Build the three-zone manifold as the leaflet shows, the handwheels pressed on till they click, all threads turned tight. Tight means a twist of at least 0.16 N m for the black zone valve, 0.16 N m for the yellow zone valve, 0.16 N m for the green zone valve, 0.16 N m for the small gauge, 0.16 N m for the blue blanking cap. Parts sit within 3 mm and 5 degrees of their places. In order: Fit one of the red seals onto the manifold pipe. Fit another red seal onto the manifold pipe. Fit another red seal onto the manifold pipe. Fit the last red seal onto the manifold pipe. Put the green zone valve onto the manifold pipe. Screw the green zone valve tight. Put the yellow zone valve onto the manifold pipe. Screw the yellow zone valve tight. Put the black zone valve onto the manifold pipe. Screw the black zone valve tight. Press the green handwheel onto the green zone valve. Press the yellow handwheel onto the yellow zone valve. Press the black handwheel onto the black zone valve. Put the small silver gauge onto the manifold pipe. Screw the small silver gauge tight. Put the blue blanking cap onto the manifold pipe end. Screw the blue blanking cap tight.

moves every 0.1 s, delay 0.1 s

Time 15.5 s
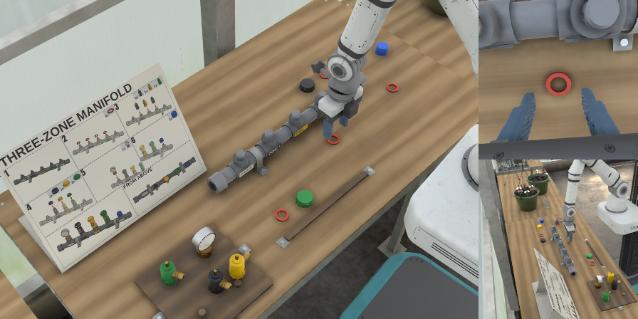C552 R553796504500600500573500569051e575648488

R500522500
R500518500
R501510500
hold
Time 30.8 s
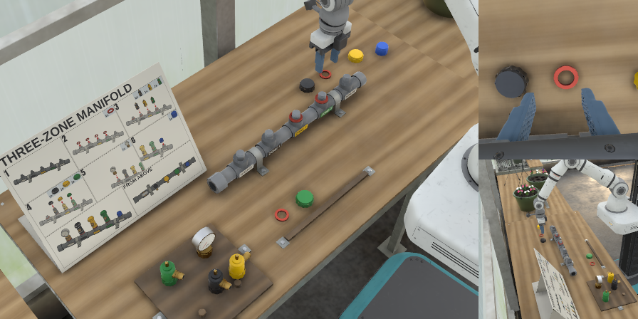C552 R551794562500600499573501569051e585664514

hold
hold
hold
hold
R500511500
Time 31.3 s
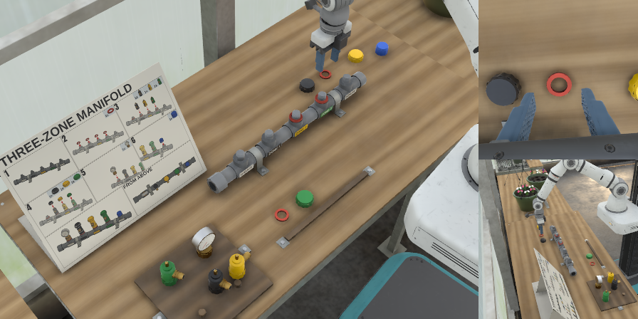C552 R552795564500600500573500569051e585665515

R501521500
R501524500
R501518500
R500510500
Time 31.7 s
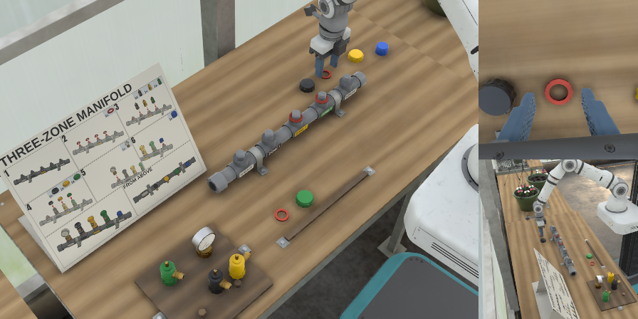C552 R552802564500600500573500569051e584669518

R500504500
hold
hold
R500499500500500500472
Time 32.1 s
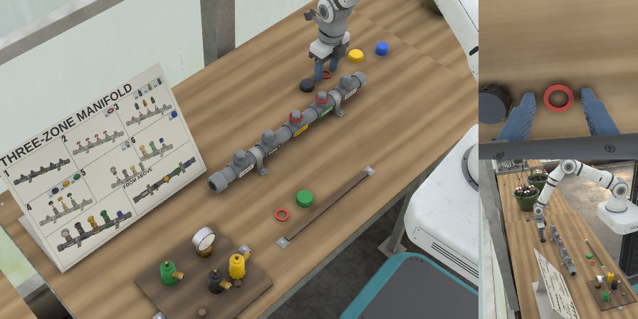C552 R552805564500600500573500569051e583671518

hold
hold
hold
hold
